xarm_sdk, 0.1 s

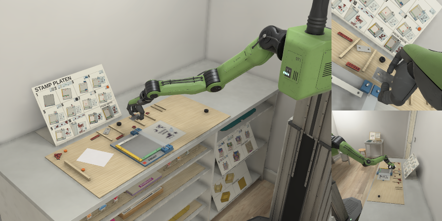R 514 -573 103, -2 -2 -100, 30 -95 2, 13, tips 18 27 107, 18 65 108, 6 46 63, -10 43 56. Base. Camera 1193 930 1067, -43 -76 -49, -88 48 2
arm.set_servo_cartesian([514.2, -573.2, 102.7, 179.0, 1.5, 17.6])
arm.set_gripper_position(119)
arm.move_thumb(17.6, 27.0, 106.9)
arm.move_index(17.9, 65.4, 107.8)
arm.move_middle(6.2, 45.5, 62.5)
arm.move_ring(-10.0, 43.4, 56.3)
base.move(0.0, 0.0, 0.0)

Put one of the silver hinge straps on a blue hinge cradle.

arm.set_servo_cartesian([514.7, -573.2, 80.4, 178.7, 1.6, 17.5])
arm.set_gripper_position(0)
arm.move_thumb(17.5, 37.9, 101.8)
arm.move_index(19.9, 53.4, 101.8)
arm.move_middle(6.2, 45.1, 62.9)
arm.move_ring(-9.9, 43.4, 56.2)
